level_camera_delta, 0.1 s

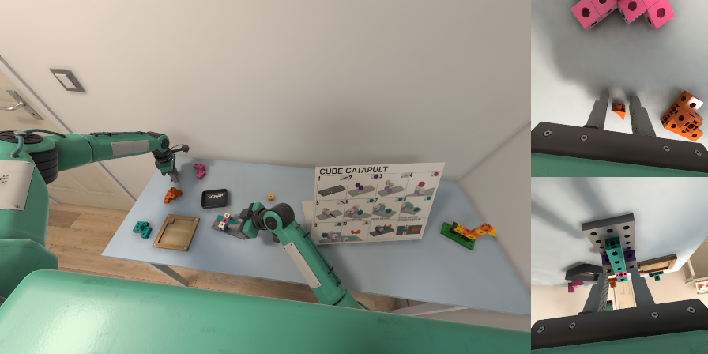R -110 641 322, -73 64 26, -33 0 -94, 32. L -420 690 575, 1 100 -1, 25 -1 -97, 30. Base. Head 6 50. Camera 1487, 0 77 64, 100 0 0

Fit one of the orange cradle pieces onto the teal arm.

R500500500 L500500499500500500474 B500500500
